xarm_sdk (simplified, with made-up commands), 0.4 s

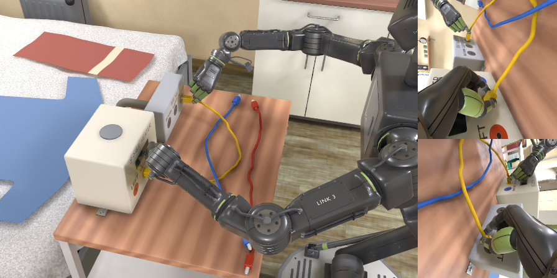R 628 -221 895, 56 3 -83, -6 100 0, 0, tips 15 38 125, 16 58 125, 7 45 62, -10 43 56, -22 42 51. L 652 150 898, 53 -4 -85, 6 100 -2, 4, tips 19 -36 124, 16 -64 126, 6 -45 63, -10 -43 56, -22 -41 51. Base. Camera 282 970 1809, 18 -73 -66, -97 -25 0
right.set_servo_cartesian([628.0, -220.9, 895.5, -179.9, 33.9, -176.7])
right.set_gripper_position(0)
right.move_thumb(15.3, 38.4, 124.6)
right.move_index(15.9, 58.1, 125.2)
right.move_middle(6.8, 45.0, 62.4)
right.move_ring(-10.4, 42.6, 55.9)
right.move_little(-22.0, 41.7, 50.7)
left.set_servo_cartesian([651.8, 150.2, 898.5, -178.8, 31.8, 177.4])
left.set_gripper_position(32)
left.move_thumb(18.9, -35.9, 123.7)
left.move_index(15.9, -63.5, 125.7)
left.move_middle(6.3, -45.4, 62.9)
left.move_ring(-10.3, -43.0, 55.8)
left.move_little(-21.7, -41.4, 51.1)
base.move(0.0, 0.0, 0.0)

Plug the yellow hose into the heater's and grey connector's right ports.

right.set_servo_cartesian([633.8, -220.9, 896.7, -179.9, 33.9, -176.5])
right.set_gripper_position(3)
right.move_thumb(20.1, 76.2, 103.6)
right.move_index(22.8, 23.2, 105.2)
right.move_middle(6.7, 45.0, 62.3)
right.move_ring(-10.6, 42.9, 55.8)
right.move_little(-21.6, 41.7, 50.6)
left.set_servo_cartesian([654.8, 153.7, 898.6, -179.0, 32.1, 178.0])
left.set_gripper_position(0)
left.move_thumb(22.8, -69.8, 105.7)
left.move_index(22.7, -25.5, 106.3)
left.move_middle(6.3, -45.5, 63.0)
left.move_ring(-10.5, -43.3, 55.5)
left.move_little(-21.3, -41.4, 51.2)
base.move(0.1, 0.0, 0.0)
